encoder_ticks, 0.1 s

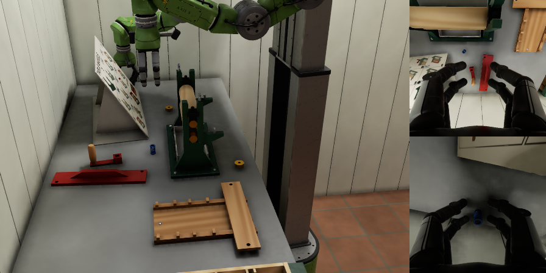R joints 35 16 18 43 150 86 110, 461 -494 24, 2 -12 -99, 98 19 -1, 35, tips 19 -26 146, 18 25 146, -18 26 146, -18 -25 146. L joints -3 -37 88 66 111 158 16, 422 180 297, 0 1 -100, 14 99 1, 42, tips 19 29 146, 18 -29 146, -18 -29 146, -18 29 147. Torso joints 832. Base. Camera 548 1369 763, -20 -85 -49, -97 24 -1
2450,2228,2253,2542,3752,3027,3299,35,19,-26,146,18,25,146,-18,26,146,-18,-25,146,2011,1626,3048,2795,3307,3844,2231,42,19,29,146,18,-29,146,-18,-29,146,-18,29,147,832,0,0,2048

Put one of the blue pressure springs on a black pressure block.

2450,2233,2242,2537,3759,3008,3307,20,19,-21,145,18,19,145,-18,19,145,-18,-18,145,2011,1624,3048,2797,3307,3845,2231,42,19,29,146,18,-29,146,-18,-29,146,-18,29,147,832,0,0,2048
